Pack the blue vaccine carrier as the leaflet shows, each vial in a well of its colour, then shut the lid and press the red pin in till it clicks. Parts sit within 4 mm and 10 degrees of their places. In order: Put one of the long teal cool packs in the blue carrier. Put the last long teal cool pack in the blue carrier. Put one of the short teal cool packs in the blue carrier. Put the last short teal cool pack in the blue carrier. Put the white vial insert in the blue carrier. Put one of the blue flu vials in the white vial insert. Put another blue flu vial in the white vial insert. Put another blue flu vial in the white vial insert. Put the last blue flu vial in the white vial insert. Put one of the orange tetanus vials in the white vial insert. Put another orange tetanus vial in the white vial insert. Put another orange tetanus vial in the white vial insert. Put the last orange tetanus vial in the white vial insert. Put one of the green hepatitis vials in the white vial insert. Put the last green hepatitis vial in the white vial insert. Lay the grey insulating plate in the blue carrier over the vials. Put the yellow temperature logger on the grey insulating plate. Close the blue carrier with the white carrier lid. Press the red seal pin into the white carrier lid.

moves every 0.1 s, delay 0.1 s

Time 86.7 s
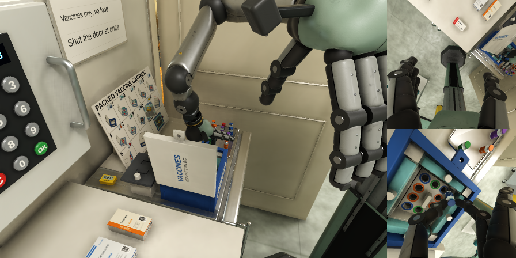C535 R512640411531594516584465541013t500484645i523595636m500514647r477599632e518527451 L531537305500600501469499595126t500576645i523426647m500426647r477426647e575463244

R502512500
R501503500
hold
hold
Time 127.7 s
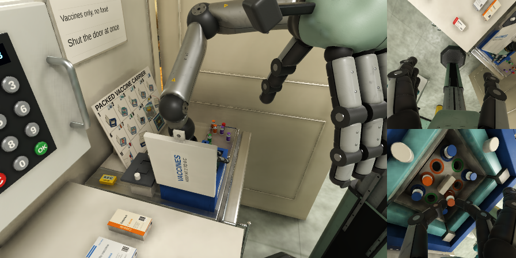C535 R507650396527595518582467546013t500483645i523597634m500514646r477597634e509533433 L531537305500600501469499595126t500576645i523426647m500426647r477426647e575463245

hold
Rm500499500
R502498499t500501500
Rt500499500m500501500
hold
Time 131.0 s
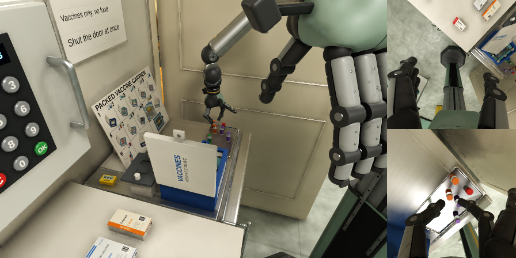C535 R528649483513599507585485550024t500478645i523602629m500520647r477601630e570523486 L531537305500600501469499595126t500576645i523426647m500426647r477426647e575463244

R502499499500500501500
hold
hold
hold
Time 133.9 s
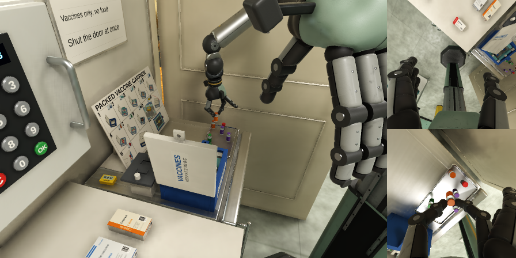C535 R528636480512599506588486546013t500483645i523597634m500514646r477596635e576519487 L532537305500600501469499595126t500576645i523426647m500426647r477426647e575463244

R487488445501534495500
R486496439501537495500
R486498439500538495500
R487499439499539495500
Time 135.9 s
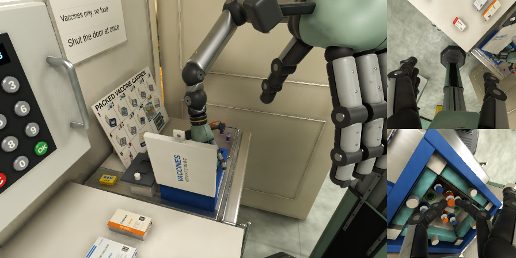C535 R511646407515594470541466415013t500483645i523597634m500514646r477596635e539531471 L531537305500600501469499595126t500576645i523426647m500426647r477426647e575463244

R502502499501500500500
R502505498
R502505498501500500500
R502503499
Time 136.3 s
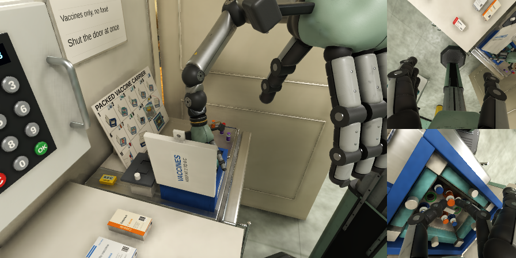C535 R511647407515594470541467415013t500483645i523597634m500514646r477596635e538531471 L531537305500600501469499595126t500576645i523426647m500426647r477426647e575463244

R501502501
R501501502
R501501500501500500500e496498498
R502502498502501501500e495499497
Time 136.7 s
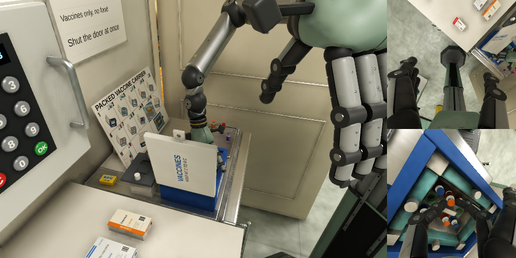C535 R511649407515594471541467415013t500483645i523597634m500514646r477596635e538532470 L531537305500600501469499595126t500576645i523426647m500426647r477426647e575463244

R501502497502500501500
R502503498502500501500
hold
R502500499
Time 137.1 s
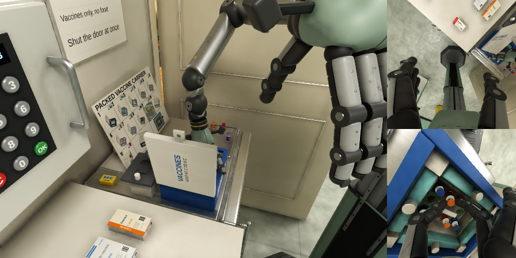C535 R511650407514595473541470414013t500483645i523597634m500514646r477596635e536532469 L531537305500600501469499595126t500576645i523426647m500426647r477426647e575463244

hold
hold
Rm500498500r500502498
R501498499t500501500m500499500r500501499
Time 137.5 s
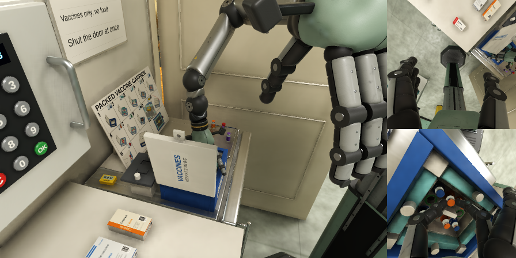C535 R511651407514595474541470414013t500483645i523597634m500514646r477596635e536532469 L531537305500600501469499595126t500576645i523426647m500426647r477426647e575463245

Rt500499500m500501500r500501500
R501498500
Rt500498500
Rm500501500r500501500
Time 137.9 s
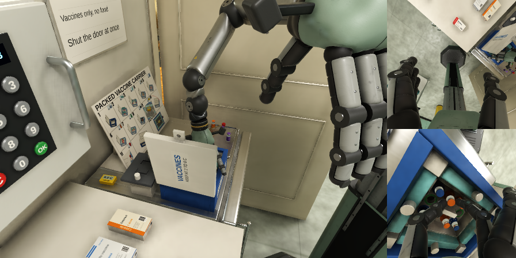C535 R511650407514595474541470414015t500482645i523597634m500515647r477595635e536532469 L531537305500600501469499595126t500576645i523426647m500426647r477426647e575463244

Rt500498500m500502500r500501500
Rt500499500i500502499r500502499
Ri500504497r500504497
R501498499i500504497m500501500r500504496
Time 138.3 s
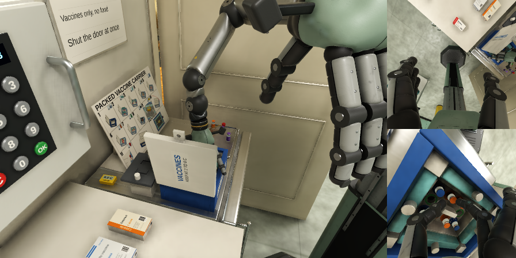C535 R511650407514595474541470414018t500481645i523598633m500516647r477597634e536532469 L531537305500600501469499595126t500576645i523426647m500426647r477426647e575463244

R501491500i500503497r500504497
R502481501m500501500r500503497
R503471510501504500500t500498500m500503500
R505465521502509501500i500501499
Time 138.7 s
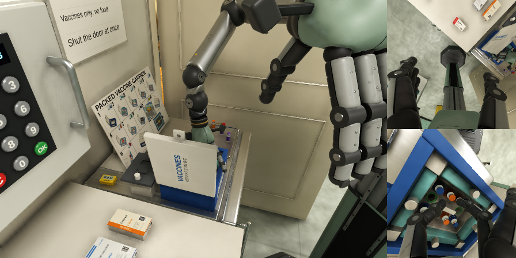C535 R511646407514595473541470414019t500481645i523601630m500517647r477601630e538530471 L531537305500600501469499595126t500576645i523426647m500426647r477426647e575463244

R508474535502515501500
R510487548502521500500
R511496554502523500500
R511499556503524501500
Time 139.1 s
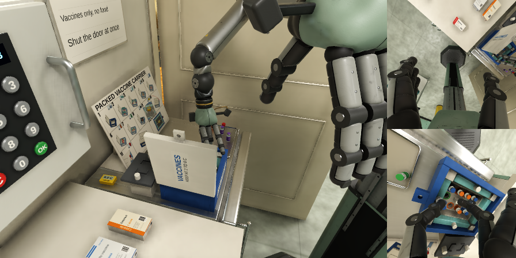C535 R514636421507596474521473406023t500479645i523602629m500520647r477602629e554524481 L531537305500600501469499595126t500576645i523426647m500426647r477426647e575463244

R511500556503525500500e542491512
R511500554503524500500e538493510
R511500554503524500500e535493507
R512500554503524500500e531493504
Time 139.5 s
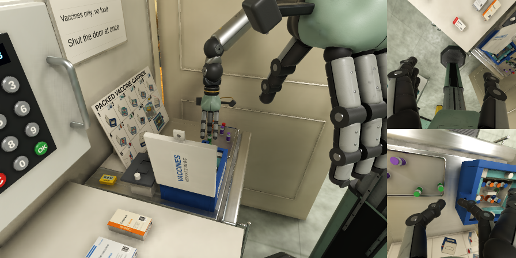C535 R518636447497597477485477404023t500479645i523602629m500520647r477602629e574519487 L531537305500600501469499595126t500576645i523426647m500426647r477426647e575463245

R512501557504524499500e525495502
R510501556504524499500e520497501
R510501555503524499500
R510502555503524498500
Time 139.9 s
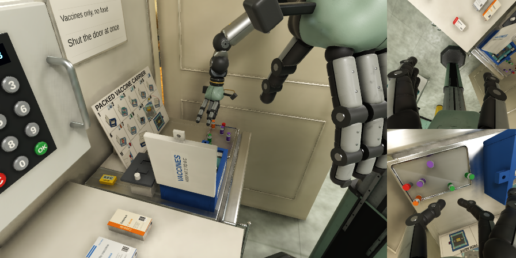C535 R523637471491598484451482415023t500479645i523602629m500520647r477602629e586517488 L531537305500600501469499595126t500576645i523426647m500426647r477426647e575463244

R509513546502520498500
R507525533502515499500
R504527519502508500500
R502522507501503500500e486511499
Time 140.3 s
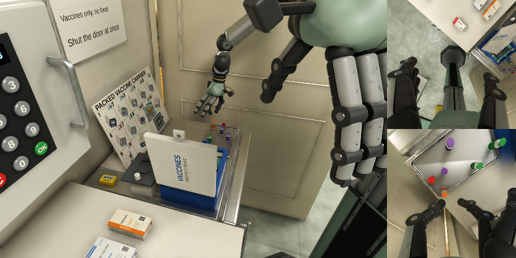C535 R527643492490599490427486434023t500479645i523602629m500520647r477602629e586517488 L531537305500600501469499595126t500576645i523426647m500426647r477426647e575463244

R501512500
hold
hold
hold
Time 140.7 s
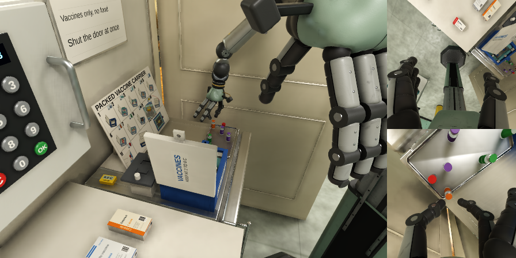C535 R527649493490599491425486436023t500479645i523602629m500520647r477602629e582520488 L531537305500600501469499595126t500576645i523426647m500426647r477426647e575463244

R501499500
hold
hold
hold
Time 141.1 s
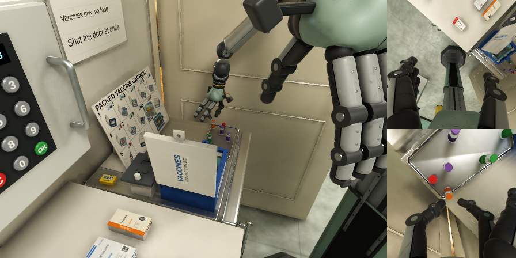C535 R527649494490599491425486435023t500479645i523602629m500520647r477602629e582520488 L531537305500600501469499595126t500576645i523426647m500426647r477426647e575463244

hold
hold
R502499499
hold
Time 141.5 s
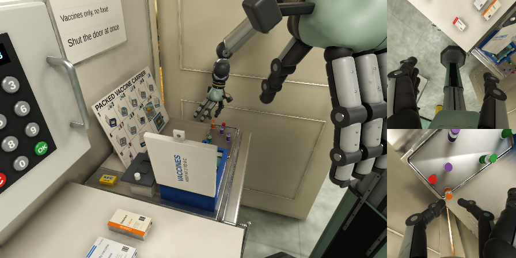C535 R527649494490599491425486435023t500479645i523602629m500520647r477602629e582520488 L531537305500600501469499595126t500576645i523426647m500426647r477426647e575463244

R502500499
hold
R501499498
hold
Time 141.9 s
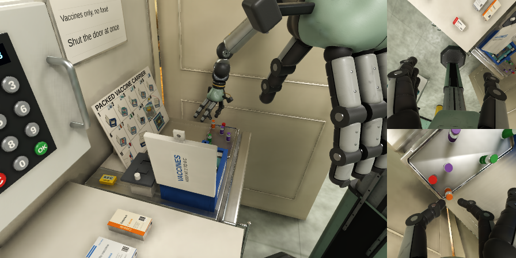C535 R527650493490599491425486435023t500479645i523602629m500520647r477602629e582520488 L531537305500600501469499595126t500576645i523426647m500426647r477426647e575463244

hold
R503505499
R504511499
R503512499e486500498
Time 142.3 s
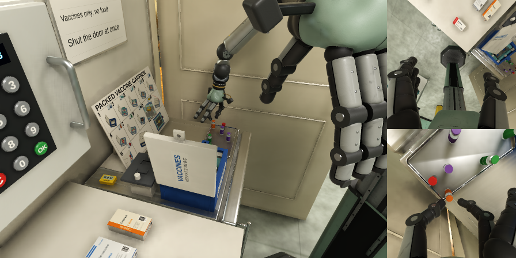C535 R528651493490599491425487435023t500479645i523602629m500520647r477602629e582520488 L531537305500600501469499595126t500576645i523426647m500426647r477426647e575463244

R502510499t500503500m500498500e484499498
R501507499500501501500t500506500m500495500e489499498
R501502499m500495500e494500500
Rt500506500m500494500
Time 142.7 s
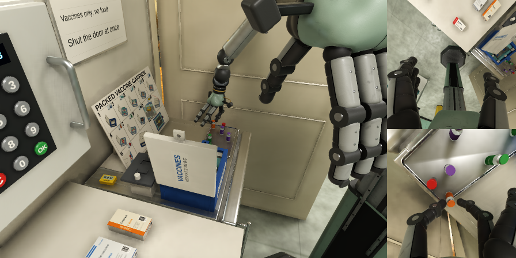C535 R528656493489599491424486436018t500482645i523602629m500517647r477602629e576520487 L531537305500600501469499595126t500576645i523426647m500426647r477426647e575463244

Rt500506500m500494500
Rt500502499m500498499
Rt500502499i500498502m500497498r500498502
Rr500497503
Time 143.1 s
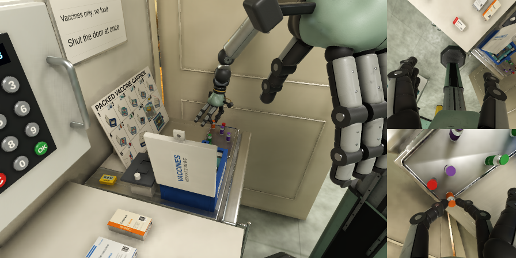C535 R528655493489599491424486436013t500485646i523602629m500515647r477602629e576520487 L531537305500600501469499595126t500576645i523426647m500426647r477426647e575463244

Ri500497503r500496503
Ri500497503r500497503
hold
hold
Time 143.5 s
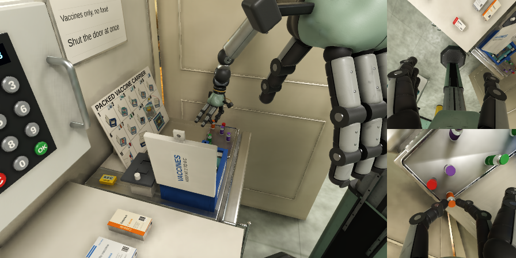C535 R528655493489599491424486436012t500485645i523599632m500515647r477599632e576520487 L531537305500600501469499595126t500576645i523426647m500426647r477426647e575463244

R501498500i500500499r500501499
hold
hold
hold
